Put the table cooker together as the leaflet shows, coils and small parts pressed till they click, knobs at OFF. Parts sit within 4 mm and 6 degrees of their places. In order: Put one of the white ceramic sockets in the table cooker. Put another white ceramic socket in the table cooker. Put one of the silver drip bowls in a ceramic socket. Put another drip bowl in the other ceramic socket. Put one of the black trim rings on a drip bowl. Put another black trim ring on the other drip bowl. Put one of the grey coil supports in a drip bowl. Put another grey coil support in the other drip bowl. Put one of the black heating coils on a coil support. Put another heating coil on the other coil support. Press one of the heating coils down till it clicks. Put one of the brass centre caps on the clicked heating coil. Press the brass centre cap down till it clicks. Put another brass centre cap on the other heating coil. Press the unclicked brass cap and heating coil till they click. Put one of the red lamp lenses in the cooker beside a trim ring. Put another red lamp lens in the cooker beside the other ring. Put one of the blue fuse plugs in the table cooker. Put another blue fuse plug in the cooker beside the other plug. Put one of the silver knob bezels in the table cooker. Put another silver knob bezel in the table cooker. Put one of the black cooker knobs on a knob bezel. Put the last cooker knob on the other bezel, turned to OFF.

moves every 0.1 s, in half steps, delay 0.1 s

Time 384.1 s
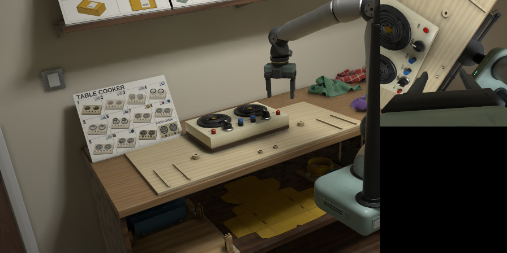C521 R573625615500600501587500451080e634542552

hold
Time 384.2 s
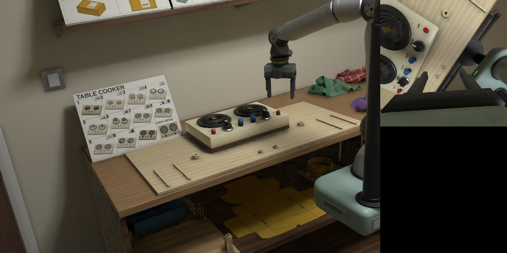C521 R573625615500600501587500451080e634542552

done
